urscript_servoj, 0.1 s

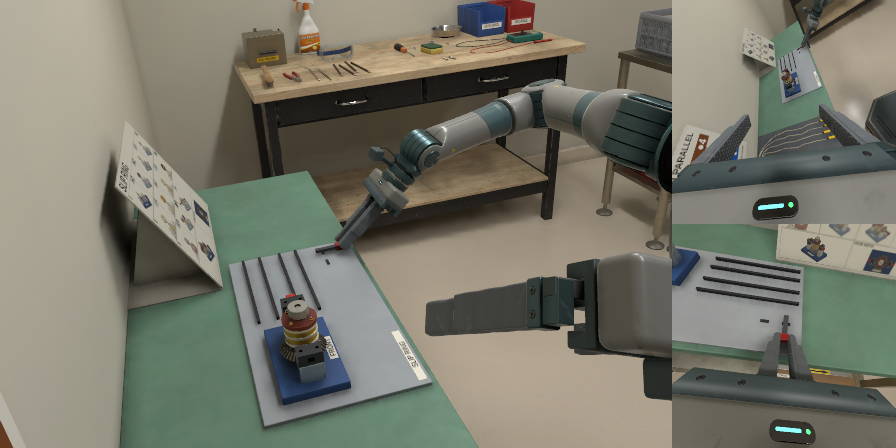R joints 113 115 -121 121 -121 43 25, 455 -644 28, 71 -9 -69, -13 -99 0, 15. L joints 80 40 -34 96 110 -88 131, 616 144 389, 14 -81 -57, -91 13 -40, 128. Torso joints 660. Base. Camera 863 439 685, -30 -83 -47, -92 38 -8
servoj([1.9710, 2.0111, -2.1142, 2.1122, -2.1102, 0.7450, 0.4278]) # right
rq_move(225) # right
servoj([1.3954, 0.6982, -0.5971, 1.6698, 1.9210, -1.5437, 2.2939]) # left
rq_move(0) # left
set_torso([0.660])
set_base([0.000, 0.000, 0.0000])

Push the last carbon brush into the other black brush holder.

servoj([2.0403, 1.9570, -2.1137, 2.2277, -2.2531, 0.9262, 0.7024]) # right
rq_move(239) # right
servoj([1.3954, 0.6982, -0.5969, 1.6685, 1.9210, -1.5439, 2.2926]) # left
